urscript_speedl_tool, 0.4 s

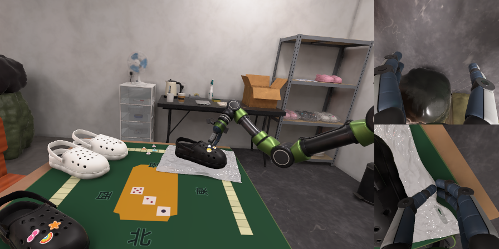R 158 414 995, -32 95 -2, 48 18 86, 0, tips 0 -9 146, 12 6 147, -12 6 147. L 207 820 171, -20 98 -1, 98 20 3, 126, tips 0 75 145, 12 -74 147, -12 -74 147. Camera 1192, 2 29 96, 100 -8 0

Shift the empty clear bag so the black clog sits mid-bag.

speedl(in_tool([0.014, 0.028, 0.002, 0.00, 0.00, 0.00]), a=5) # right
rq_move(255) # right
set_thumb([0.000, 0.000, 0.000]) # right
set_index([0.000, 0.000, 0.000]) # right
set_middle([0.000, 0.000, 0.000]) # right
speedl(in_tool([0.000, 0.000, 0.000, 0.00, 0.00, 0.00]), a=5) # left
rq_move(0) # left
set_thumb([0.000, 0.000, 0.000]) # left
set_index([0.000, 0.000, 0.000]) # left
set_middle([0.000, 0.000, 0.000]) # left
